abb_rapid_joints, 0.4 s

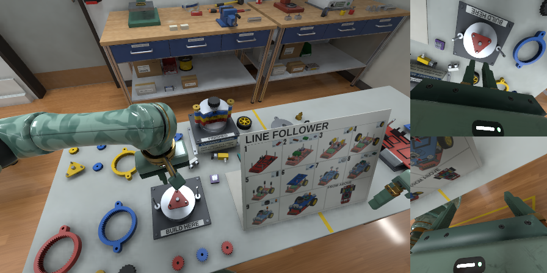R joints -6 52 26 115 164 164 111, 298 -497 115, -11 0 -99, 1 -100 0, 110. L joints 77 32 -84 124 113 -117 148, 358 95 137, 1 -1 -100, -32 95 -1, 17. Torso joints 336. Base. Head 0 50. Camera 143 -1 568, 64 0 -77, 0 -100 0
T_ROB_R: MoveAbsJ [-6.4,51.6,26.1,114.8,164.1,163.8,110.6], vmax, fine, tool0;
T_ROB_R: g_MoveTo 110.0;
T_ROB_L: MoveAbsJ [77.4,32.4,-83.6,124.0,112.5,-117.0,147.6], vmax, fine, tool0;
T_ROB_L: g_MoveTo 17.4;
Set_torso [335.8];
Set_base [0.0,0.0,0.0];
Set_head [0.1,50.0];

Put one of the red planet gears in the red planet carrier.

T_ROB_R: MoveAbsJ [-6.4,51.5,26.1,114.8,164.1,163.7,110.6], vmax, fine, tool0;
T_ROB_L: MoveAbsJ [71.0,34.3,-72.2,102.6,109.5,-118.8,104.5], vmax, fine, tool0;
T_ROB_L: g_MoveTo 43.4;
Set_base [0.0,-0.1,0.0];
Set_head [-0.1,50.1];
